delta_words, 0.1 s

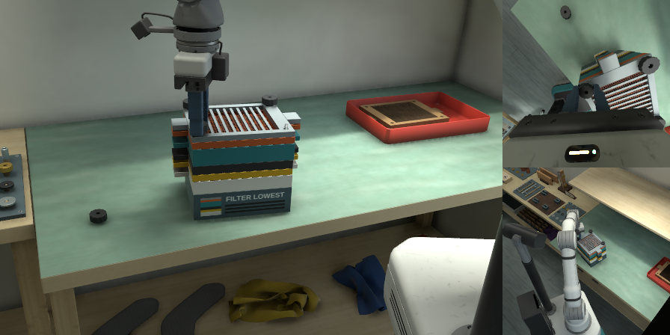R -73 328 810, 0 100 0, 13 0 99, 27. Camera 1302, 1 45 90, 100 -3 0

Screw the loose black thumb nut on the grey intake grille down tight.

R right 0 cw 3 open 15
